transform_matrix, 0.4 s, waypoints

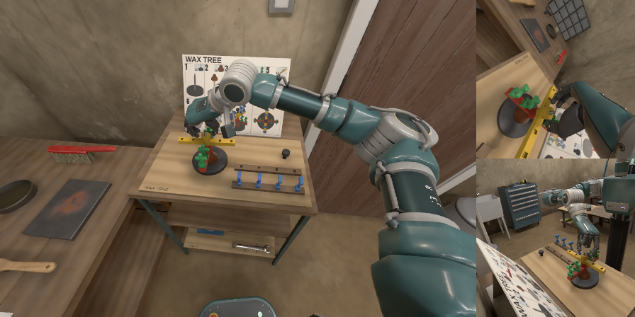R 564 61 1018, 37 -3 -93, 11 99 2, 34, tips 15 22 125, 24 72 126, 6 71 126, -10 40 65, -21 39 59. Camera 133 -8 1377, 66 -5 -75, -8 -100 0
matrix: -0.924 0.114 0.366 0.564 0.111 0.993 -0.027 0.061 -0.367 0.016 -0.930 1.018; gripper: 0.034; thumb: 0.015 0.022 0.125; index: 0.024 0.072 0.126; middle: 0.006 0.071 0.126; ring: -0.010 0.040 0.065; little: -0.021 0.039 0.059

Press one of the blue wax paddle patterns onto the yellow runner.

matrix: -0.917 0.134 0.376 0.512 0.135 0.991 -0.025 0.017 -0.376 0.028 -0.926 1.024; gripper: 0.020; thumb: 0.015 0.032 0.124; index: 0.023 0.065 0.125; middle: 0.007 0.063 0.125; ring: -0.010 0.040 0.066; little: -0.021 0.040 0.059
